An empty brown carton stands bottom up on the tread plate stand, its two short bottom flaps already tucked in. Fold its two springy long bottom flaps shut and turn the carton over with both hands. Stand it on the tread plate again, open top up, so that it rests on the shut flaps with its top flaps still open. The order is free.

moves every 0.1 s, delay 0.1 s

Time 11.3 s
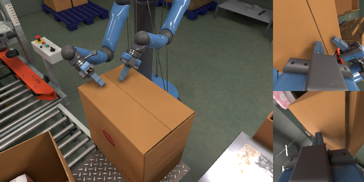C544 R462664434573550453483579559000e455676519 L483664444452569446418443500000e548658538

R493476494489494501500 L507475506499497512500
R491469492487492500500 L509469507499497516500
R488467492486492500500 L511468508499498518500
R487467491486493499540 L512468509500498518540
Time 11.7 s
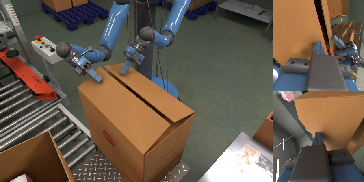C544 R460656432576545453478586547000e451672515 L485656446445561443427432498000e552661539

R486469490487494498540 L513470510500498518540
R484471490488495498540 L514472511500499518540
R482473490489496498540 L516474511500500519540
R482475489490497497540 L517476511501500519540
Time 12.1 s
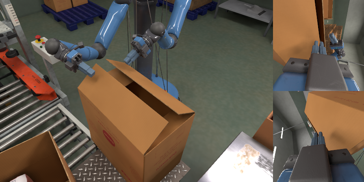C544 R453640427582533453476594524012e444663510 L491641450431541441451413496013e558667541

R481477488492497496540 L517478512502500518540
R479478487493498496540 L518479513502501518540
R478479487494498495539 L519480514502502518537
R477480487495498494500 L521482514503502518500
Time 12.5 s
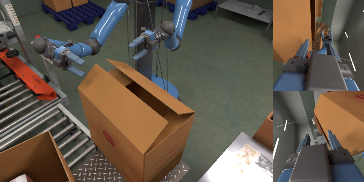C544 R444630422586522454480598510070e437653506 L499630456422522442478403494071e565672544

R476481486497499494500 L522483514504502518500
R476483486499500494500 L521485514504502517500
R480487488501500494500 L517489512504502513500
R485492491502500495500 L513492509503502509500
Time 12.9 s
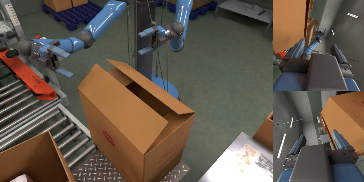C544 R434621416589511455489599504094e430638501 L509623462417503445504401488094e572678549

R492496495 L507495505501501505500
R498499499501501499500 L502499501
hold
hold
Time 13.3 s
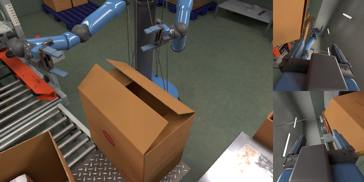C544 R430619413589508455494600506094e428630500 L512621464416497446513402485094e575679551

hold
R500501500 L500502501
R500505500e500504500 L500505501e500505500
R500508500e500509500 L500509500e500510499
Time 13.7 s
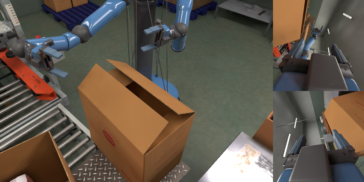C544 R429620413589508455494600507094e428630500 L512622464416497446513402485094e575679551

R500512500e500513500 L500512500e500513499
R500515500e500516500 L500515500e500516499
R500519501e500519500 L500518500e500519499
R500521501e500521500 L500521500e500521501
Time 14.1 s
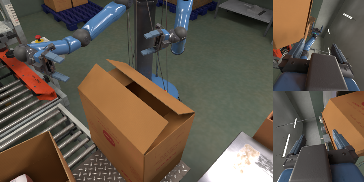C544 R429626413589508455494600507094e428636500 L512628464416497446513402485094e575685551

R500524500e500521500 L500524500e501522503
R500525500e500521500 L500525500e501522503
R501521500e500520500 L500521500e500521501
R500518500e500519500 L500519500e500520500
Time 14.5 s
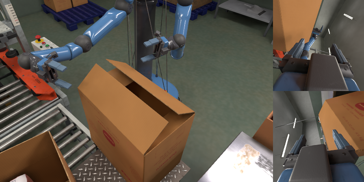C544 R429637413589508455495600507094e428645500 L512639464416497446513402485094e575695552

R500518501e500519500 L500518501e500520499
R500519501e500520500 L500519501e500520500
R500519500e500519500 L500518500e500519499
R500520500e500519500 L500520500e500520500
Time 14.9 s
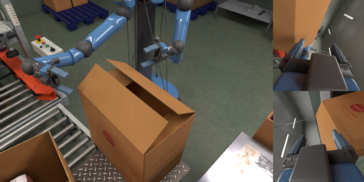C544 R429646414589508455494600507094e428654500 L512647464416497446513402485094e575703552

R500519500e500519500 L500519500e500520500
R500520500e500520500 L500520500e500520500
R500519501e500520500 L500519500e500520500
R501518501e500520500 L500519501e500519500
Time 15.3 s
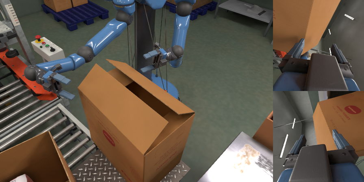C544 R429655413589508455494600507094e428663500 L512656464416497446513402485094e575712552

R500518500e500519500 L500518501e500519500
R500518500e500518500 L500518500e500519499
R500518500e500519500 L500519500e500519499
R500518500e500519500 L500519500e500520499
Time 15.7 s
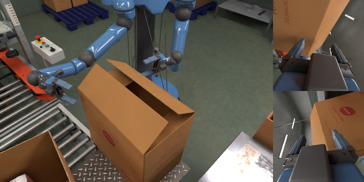C544 R429663413589508455494600507094e428672500 L512665464416497446513402485094e575721552

R500520500e500520500 L500520500e500521500
R500522501e500521500 L501521500e501521501
R500521501e500520500 L500520501e501520501
R500518500e500519500 L500518501e500519500
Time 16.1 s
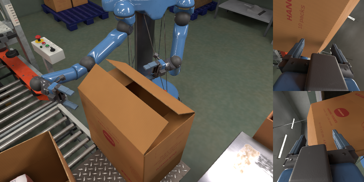C544 R429672414589508455494600507094e428681500 L512674464416497446513402485094e575730552

R501517500e500519500 L500518500e500519499
R501519500e500519500 L500519500e500519499
R500519500e500519500 L500518500e500519499
R500518500e500519500 L500519500e500520499
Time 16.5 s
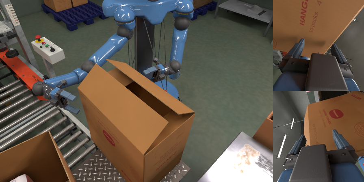C544 R430681413589508455494600507094e428689500 L512682464416497446513402485094e575739552

R500519501e500520500 L500520500e500521500
R500520501e500520500 L500520500e500520500
R500520500e500519500 L500519501e500520500
R500519500e500519500 L500519501e500520500
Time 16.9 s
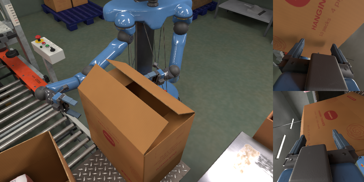C544 R429690414589508455494600507094e428698500 L512691464416497446513402485094e575748552

R500519500e500519500 L500520500e500520500
R500519500e500520500 L500520500e500520500
R500519500e500520500 L500519500e500520500
R500518501e500519500 L500518500e500519499
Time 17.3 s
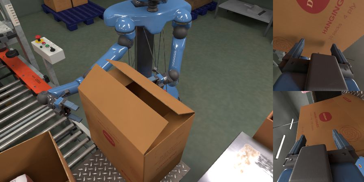C544 R429699413589508455494600507094e428707500 L512700464416497446513402485094e575756552

R500515501e500518500 L500515500e500518497
R500511500e500515499 L501511500e500515496
R500507500e500509499 L501507501e500510498
R501503500 L500504501e500504500
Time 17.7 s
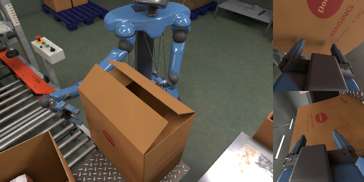C544 R429704413589508455494600507094e428715500 L512706464416497446513402485094e575764551

hold
R500501501
hold
hold
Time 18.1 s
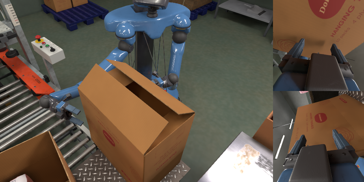C544 R429705414589508455494600507094e428716500 L512707464416497446513402485094e575765551

hold
R513503496499497500500 L500502499499503500500
R526507493499495499500 L499504499497506499500
R531509491500494499500 L499506498496506498500
R529508492500494499500 L499505498497506498500
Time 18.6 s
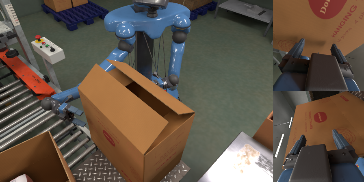C544 R435707412591507458495600506094e430717498 L512708464413497450511402487094e575765550

R524504497499494499500 L495502497498504499500
R518502500500495499500 L491500495
R513501501500497500500 L488500495
R511500502 L490500495
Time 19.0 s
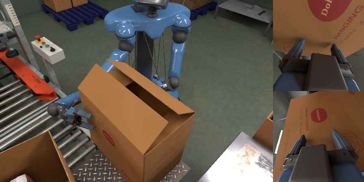C544 R446709410594505467496600505094e435718495 L510709462411497455509401489094e575763548

R510500503 L492500496
L491500497
hold
hold
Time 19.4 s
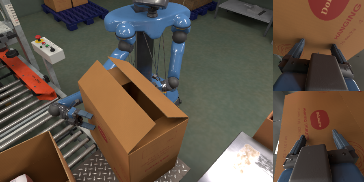C544 R446709410594505465496600505094e436720495 L509709462411498455508401489094e574763547

hold
R509498504 L492498497
R510489505499497500500 L491489496499501500500
R510478508498496499500 L492477495497502499500
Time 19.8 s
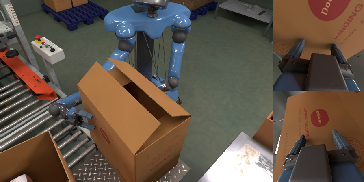C544 R446709410593505465496600505094e436720495 L509709462411498455508401489094e574763547

R511468517494493496500 L497465494493503496500
R511463525489490494500 L502460493488504493500
R513469528485489494500 L504465491485506492500
R514476528483490494500 L505475489483507492500
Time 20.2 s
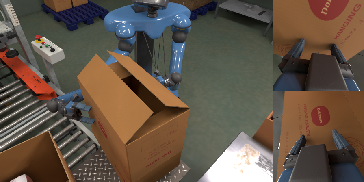C544 R446699413594499467501600500094e434720496 L511699461410500456503400493094e575756539

R517483526482490496500 L506482489482507493500
R519486523482491498500 L506486489482507494500
R521489521481492500500 L507488487482506496500
R521491519481493501500 L507490487482505497500
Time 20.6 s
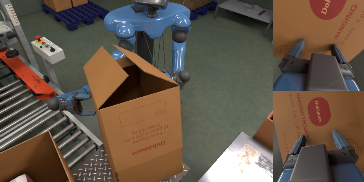C544 R447689424596482481512596473094e435724498 L520689457406503465490402519094e580747530

R523492516481495502500 L507490487482505498500
R524493514481497502500 L507491488482505498500
R524494512481498503500 L508492488481505499500
R524495510481498503500 L508494489481505499500
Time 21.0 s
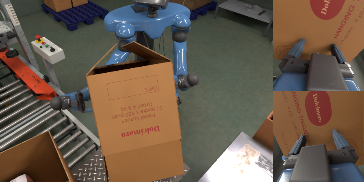C544 R451687430597479491514586451094e437726498 L528687452404501472487410541094e586741525

R525496508482499503500 L508494490482505499500
R525497506482500503500 L509495491482505500500
R525497504482501503500 L509495492481505500500
R524498503482501502500 L509496493481505499500
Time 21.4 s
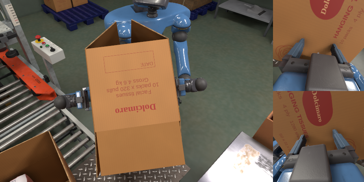C544 R459685434598481498512567427094e440729497 L537686446402498481489427567094e591735522

R524499502482501502500 L510496493482504499500
R524499501482502502500 L509497494482504499500
R524499499481502501500 L509498495482504498500
R523500499482501501500 L509499495482504497500
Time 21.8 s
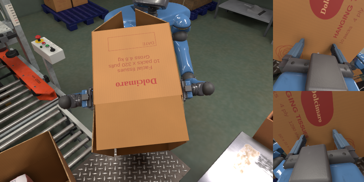C544 R465685435599484502509548413094e443731496 L543686443401497487490446583094e595728518

R522501499482501502500 L508500496483504497500
R522502498482501502500 L508500497482504497500
R521501498482501503500 L507501497482503497500
R521501497482501503500 L506501497483503497500
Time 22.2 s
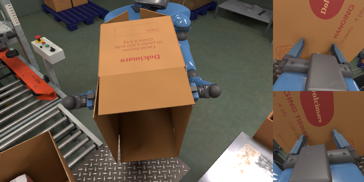C544 R473687434599488505508518402094e447731494 L551687440400501492492474596094e599721516

R520502497482501503500 L505502497483503497500
R520503497483501503500 L504502497483502497500
R520503496483501503500 L503502497483502496500
R520503495483502504500 L502501497483502496500
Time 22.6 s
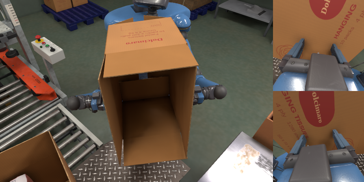C544 R479688433600494507507491401094e450730492 L557689438400506493493501600094e602716515

R519503495483502505500 L500502496483501496500
R519503494483502505500 L498503495483501495500
R518503493483503505500 L497504494483501494500
R518503493483503505500 L495504493483500494500
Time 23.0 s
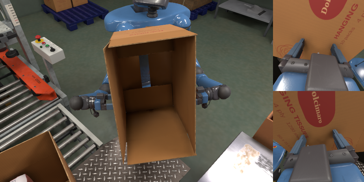C544 R483690431600501506506467406094e452730491 L561690435401510491493525597094e605712514

R519503492484504504500 L494504492484500494500
R519503491484504504500 L492504490484500494500
R518504490484505504500 L490505489484499494500
R518504490484505504500 L488506488484499494500
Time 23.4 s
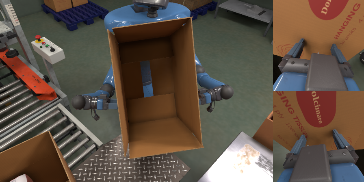C544 R486693427600508499504441420094e453730491 L565692431402515485495553585094e606709514

R517504489484506504500 L486505486484498494500
R516505488484506503500 L485506485484498494500
R515505487485506503500 L483506485484497494500
R514506486485507503500 L482507484484496494500
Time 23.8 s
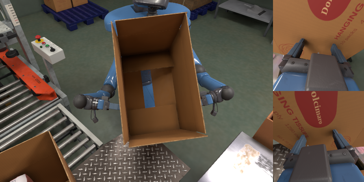C544 R487696422599512489502422438094e454732491 L567695425404518476497573568094e606708514

R513507485485508503500 L480508483485496494500
R511508485487508503500 L478509483486496495500
R510506488490506502500 L477509486489496496500
R511505491493505501500 L478506490492497497500
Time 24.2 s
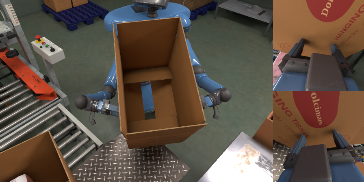C544 R486699416596512475501409459094e455736493 L567699417408518464498588548094e605710514

R513502494 L479503495
R515499498500500500500
hold
hold
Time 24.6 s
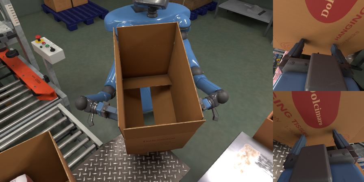C544 R485701414594512469501406466094e455737494 L566701414411518459499591541094e603713514

hold
R515498499 L481499500500501499500
R513501496498501500500 L479502497497500499500
R511504491495504501500 L477506493494498498500
R507510485493506501500 L473511487492495497500
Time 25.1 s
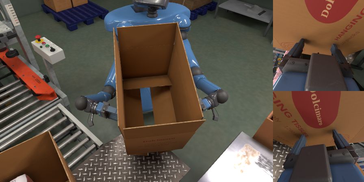C544 R484702413594512468501405468094e455738495 L565702414412518457499592540094e603714514

R502515481491508501500 L469516482490492496500
R497519477491510502500 L466520479490489496500
R494521475492510502500 L465523478492488496500
R492525474494510501500 L465526479493487496500
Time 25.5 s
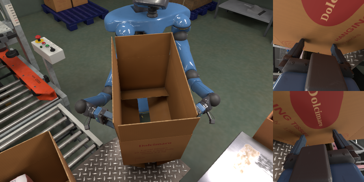C544 R479709405588509454501402482094e455741497 L561709406420515441499597526094e597723516

R490529474495510501500 L465529479495487496500
R490532475497509500500 L467533481496488497500
R492533478498507500500 L469534484498490498500
R494532482500505500500 L474534488499492498500
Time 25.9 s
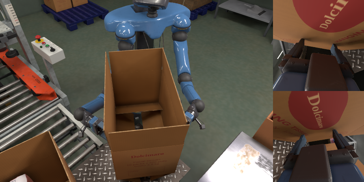C544 R469722394579505439500400493094e454744499 L552721396437511423499599515094e588731520

R497530486501504500500 L478531491499494498500
R501527490501503499500 L480529494500496499500
R505525493501501499500 L482527497500498499500
R508521495 L483523499
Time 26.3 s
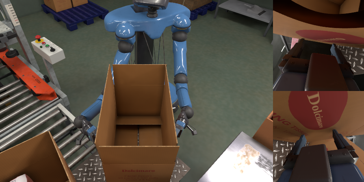C544 R464736388574504433501400495094e454744500 L547735391448511415499599514094e582733521

R512516497501499499500 L483519500
R514511499 L482513502
R516508500 L481508503501503500500
R516508500
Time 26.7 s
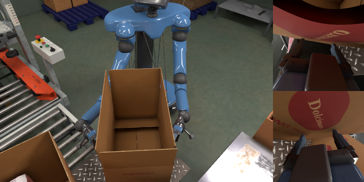C544 R463743387572504431500400495094e454745500 L546743390450511414500599513094e581732520

R516503499
hold
hold
R515502499 L482501503
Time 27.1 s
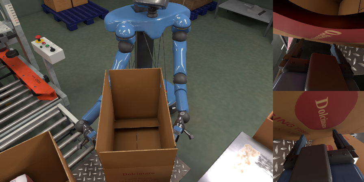C544 R463745387572504430500400494094e454746501 L546745390451512414500599514094e581732520

R514503499 L484502503
R510501500 L488500504
R505499501 L493497506500503501500
R494495505500499500500 L504493510500501500500
